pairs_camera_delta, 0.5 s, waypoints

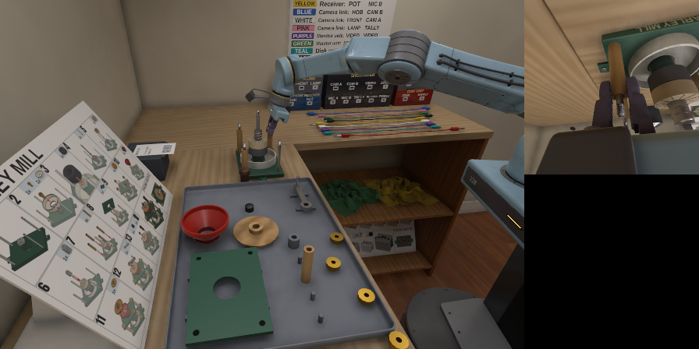R 25 -150 984, -30 85 44, 19 50 -84, 17. Camera 451, 0 -86 -50

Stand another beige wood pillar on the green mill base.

position x=+0 y=+0 z=+0 rotation rx=-0.1 ry=+0.1 rz=-0.1 grip=+10
